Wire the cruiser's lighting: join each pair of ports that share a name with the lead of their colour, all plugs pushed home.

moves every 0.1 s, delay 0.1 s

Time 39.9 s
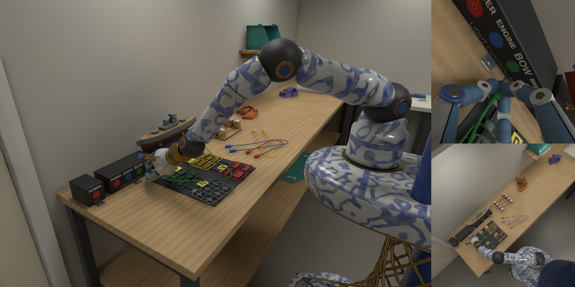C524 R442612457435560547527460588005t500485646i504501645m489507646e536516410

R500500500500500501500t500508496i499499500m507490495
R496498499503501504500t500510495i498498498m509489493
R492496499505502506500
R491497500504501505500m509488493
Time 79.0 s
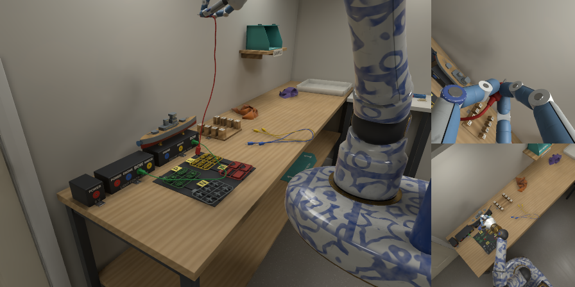C524 R492488474424541551531454583004t500486646i503501645m488508646e553475363

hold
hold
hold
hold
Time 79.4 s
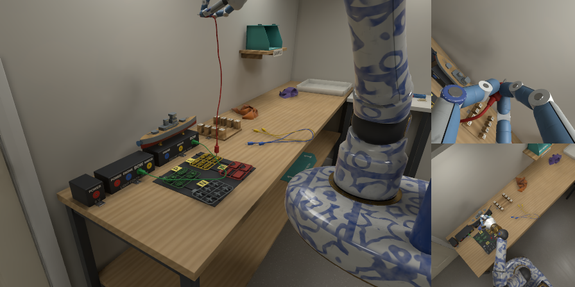C524 R492488474424541551531454583004t500486646i503501645m488508646e553475363

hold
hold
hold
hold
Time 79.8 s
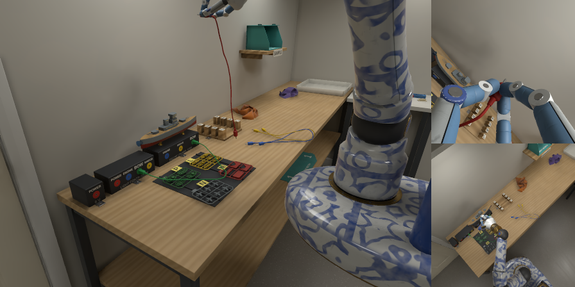C524 R492488474424541551531454583004t500486646i503501645m488508646e553475363

Ri498499499m506494497
hold
hold
hold
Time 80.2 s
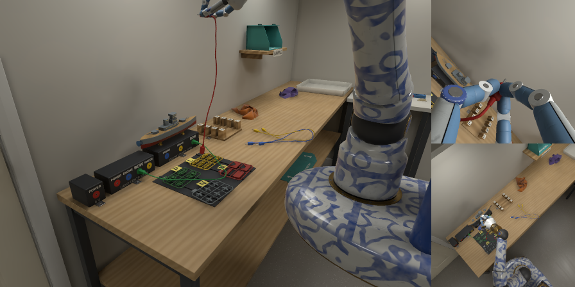C524 R492488474424541551531454583004t500487646i503501645m488508646e553475363

hold
hold
hold
hold
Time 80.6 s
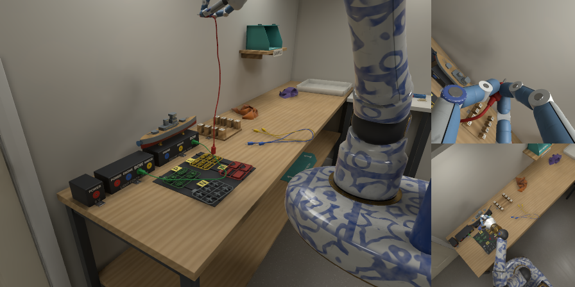C524 R492488474424541551531454583004t500487646i503501645m488508646e553475363

hold
hold
hold
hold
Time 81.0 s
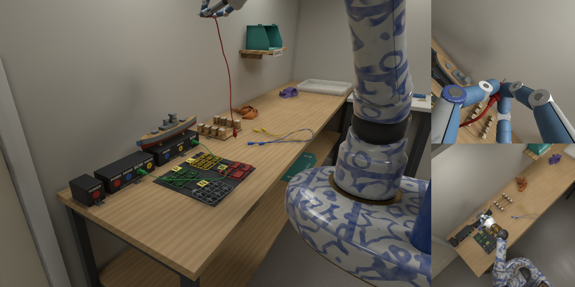C524 R492488474424541551531454583004t500487646i503501645m488508646e553475363

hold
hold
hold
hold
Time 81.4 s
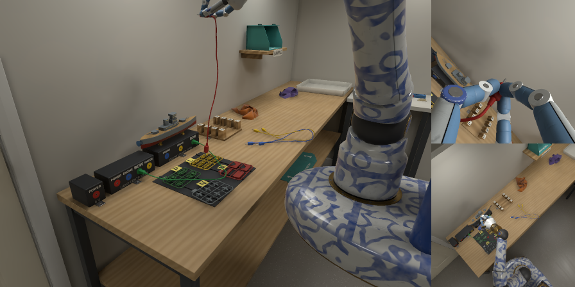C524 R492488474424541551531454583004t500487646i503501645m488508646e553475363

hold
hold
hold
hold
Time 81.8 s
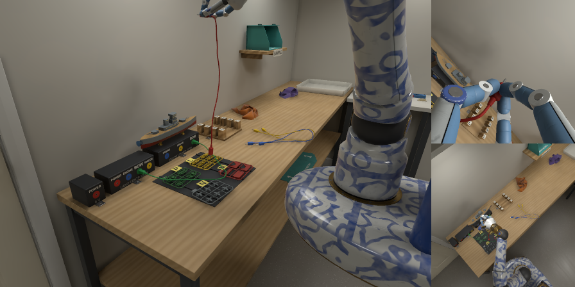C524 R492488474424541551531454583004t500487646i503501645m488508646e553475363

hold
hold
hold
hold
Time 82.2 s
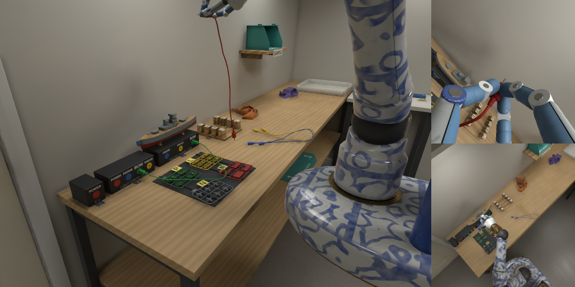C524 R492488474424541551531454583004t500487646i503501645m488508646e553475363

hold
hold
Rt499506497m507493495
hold
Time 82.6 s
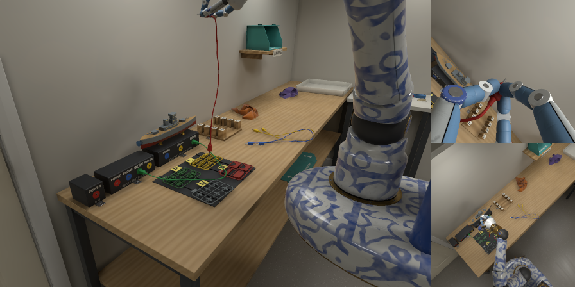C524 R492488474424541551531454583004t500487646i503501645m488508646e553475363

hold
hold
hold
hold
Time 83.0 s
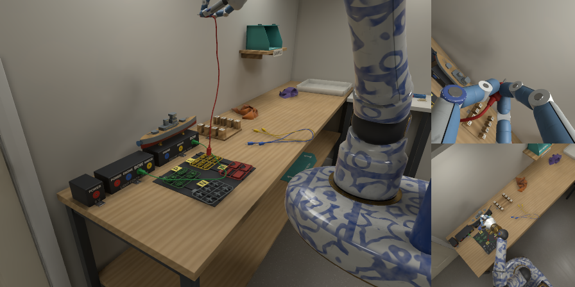C524 R492488474424541551531454583004t500486646i503501645m488508646e553475363

hold
hold
hold
hold
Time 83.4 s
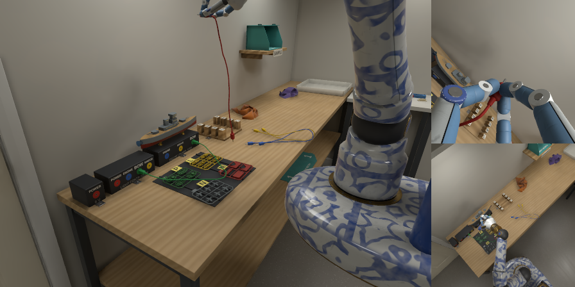C524 R492488474424541551531454583004t500486646i503501645m488508646e553475363

hold
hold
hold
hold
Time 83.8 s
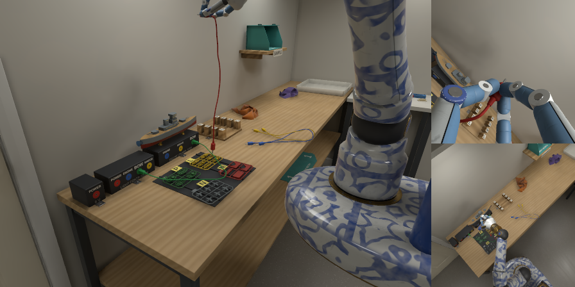C524 R492488474424541551531454583004t500486646i503501645m488508646e553475363

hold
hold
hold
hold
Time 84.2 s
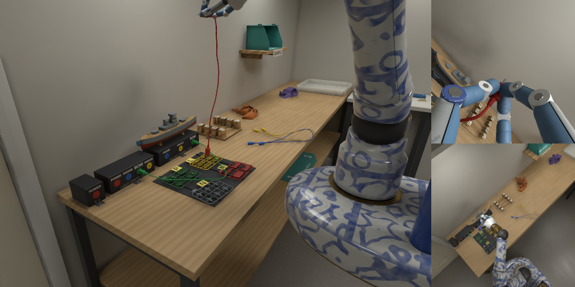C524 R492488474424541551531454583004t500486646i503501645m488508646e553475363

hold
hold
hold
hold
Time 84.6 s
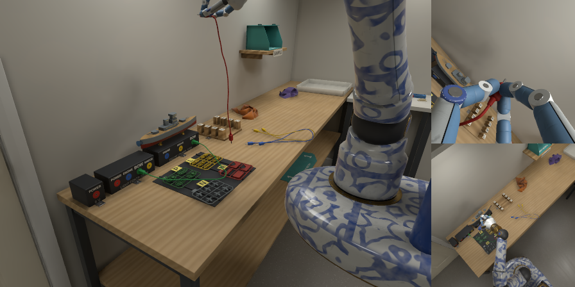C524 R492488474424541551531454583004t500486646i503501645m488508646e553475363

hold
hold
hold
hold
